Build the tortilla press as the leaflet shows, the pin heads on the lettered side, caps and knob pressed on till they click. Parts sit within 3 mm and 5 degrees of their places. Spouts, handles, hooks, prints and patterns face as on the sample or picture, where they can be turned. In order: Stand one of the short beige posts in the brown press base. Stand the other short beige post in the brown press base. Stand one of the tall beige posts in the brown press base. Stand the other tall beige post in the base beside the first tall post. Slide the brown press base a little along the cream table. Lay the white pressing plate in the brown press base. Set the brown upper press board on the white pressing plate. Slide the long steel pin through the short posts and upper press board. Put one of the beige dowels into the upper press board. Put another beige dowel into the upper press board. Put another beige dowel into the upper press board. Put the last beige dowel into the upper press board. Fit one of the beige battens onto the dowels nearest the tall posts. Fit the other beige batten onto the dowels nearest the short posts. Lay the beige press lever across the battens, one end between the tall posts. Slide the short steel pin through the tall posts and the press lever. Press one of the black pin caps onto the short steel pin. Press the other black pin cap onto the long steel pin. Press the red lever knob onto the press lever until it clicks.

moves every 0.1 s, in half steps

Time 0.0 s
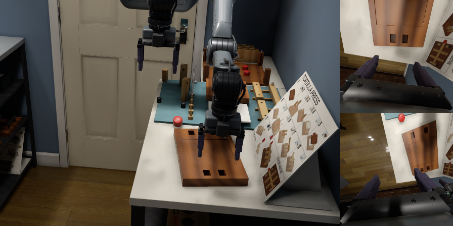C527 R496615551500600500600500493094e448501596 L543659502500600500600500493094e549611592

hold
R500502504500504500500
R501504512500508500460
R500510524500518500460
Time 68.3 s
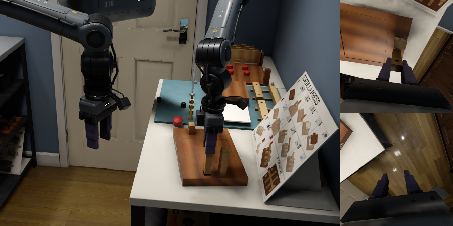C527 R461643486500600500455500411044e393547484 L537661515501600500508500400029e551557579

L500510502
L500510502
L500510502
L498514502
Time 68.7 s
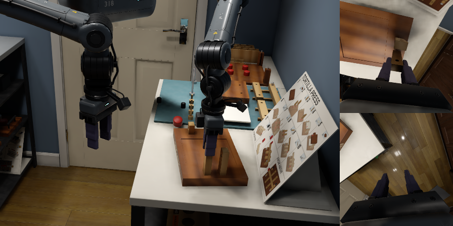C527 R461643486500600500455500411044e393547484 L538663515501600500509500400029e551559579

L498518504
L498520504
L498522504
L498524504
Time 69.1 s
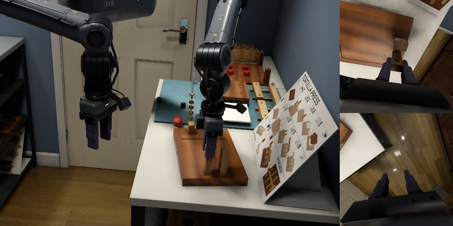C527 R461643486500600500455500411044e393547484 L537664515501600500509500400029e550560578

L498526506
L498528506
L498528506
L497526508
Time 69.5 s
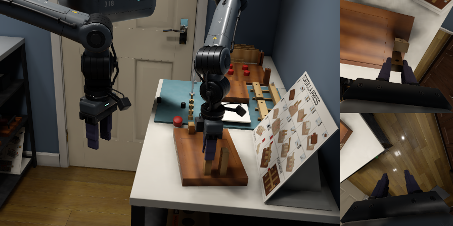C527 R461643486500600500455500411044e393547484 L538667515501600500509500400029e549561578

L497526508
L495528510
L495532512
L493536515
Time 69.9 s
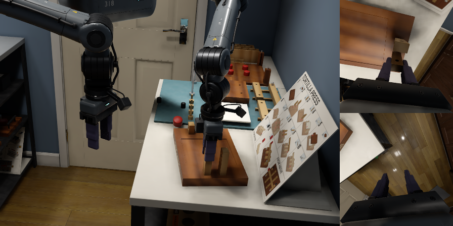C527 R461642486500600500455500411044e393547484 L538668515501600499509499400029e549562578

L493538515
L496502504
L498502504
hold
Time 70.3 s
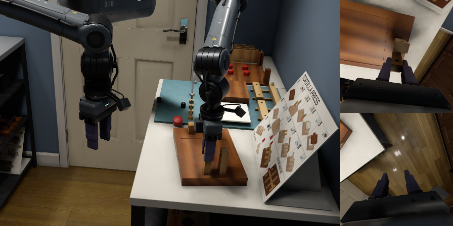C527 R461643486500600500455500411044e393547484 L537668515501600499509499400029e550562578

hold
hold
hold
L500502502502500500515
L502502502
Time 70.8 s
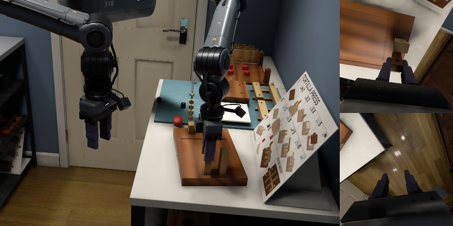C527 R461642486500600500455500411044e393547484 L537668515501600500509500400029e549562578

hold
hold
hold
hold
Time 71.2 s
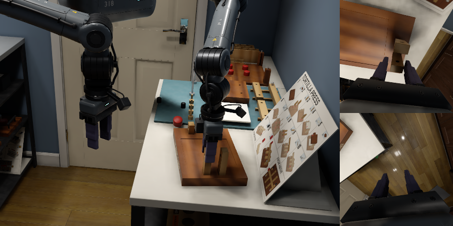C527 R461643486500600500455500411044e393547484 L538668515501600500509500400044e549562578

L498498500
L500484500
L502466500
L506448506
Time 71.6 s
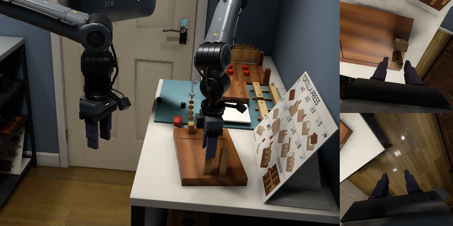C527 R461643486500600500455500411044e393547484 L538663515501600500509500400044e550559579

L515440517
L541462541
L563492564500500502506
L572512575e571490561
